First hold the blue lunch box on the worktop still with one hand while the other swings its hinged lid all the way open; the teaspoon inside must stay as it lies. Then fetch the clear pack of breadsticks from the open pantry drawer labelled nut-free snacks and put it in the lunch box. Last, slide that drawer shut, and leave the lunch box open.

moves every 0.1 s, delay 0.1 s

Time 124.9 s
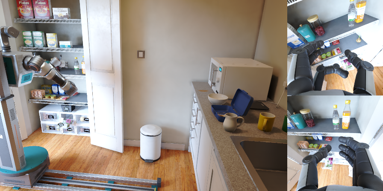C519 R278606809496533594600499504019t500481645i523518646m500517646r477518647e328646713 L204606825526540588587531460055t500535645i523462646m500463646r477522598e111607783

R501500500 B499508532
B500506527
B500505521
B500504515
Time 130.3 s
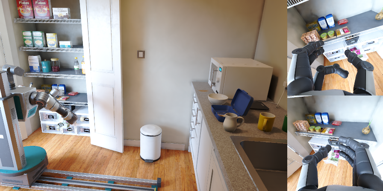C519 R258690816485533593599500516019t500481645i523518646m500517646r477518647e317730728 L182690824515540590591531471055t500535645i523462646m500463646r477522598e092690769

R500520500e500520500 L500520500e500521500
R500519500e500519501 L500519500e500519500
R500518500e500519502 L500518500e500519501
R500516500e500519504 L500516500e500518501
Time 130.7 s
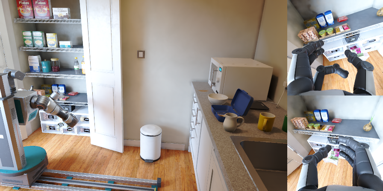C519 R258699816485533593599500516019t500481645i523518646m500517646r477518647e317739728 L182699824515540590591531471055t500535645i523462646m500463646r477522598e092699769

R500513500e499516504 L500513500e500515502
R500510500e500511502 L500510500e500511501
R500507500e500507500 L500507500e500507500
R500504500 L500504500
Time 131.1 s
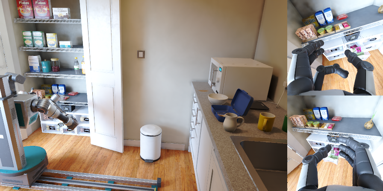C519 R258705817485533593599500516019t500481645i523518646m500517646r477518647e317745729 L182705824515540590591531471055t500535645i523462646m500463646r477522598e092706769

hold
hold
hold
R500501500
R500504500e500503500 L500503500e500503500
